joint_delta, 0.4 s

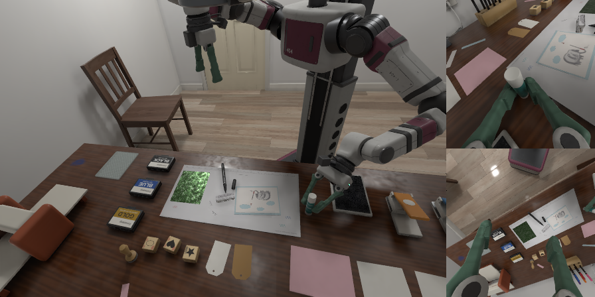R joints 109 3 13 -156 115 -155, 525 35 1095, 0 0 -100, 0 100 0, 100. L joints -13 59 104 -143 33 26, 442 414 789, 82 8 -57, 10 -99 0, 18. Torso joints 675. Camera 778 627 1347, -30 -69 -66, -86 50 -13

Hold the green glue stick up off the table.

R473491519525475613460 L520583539580556434482
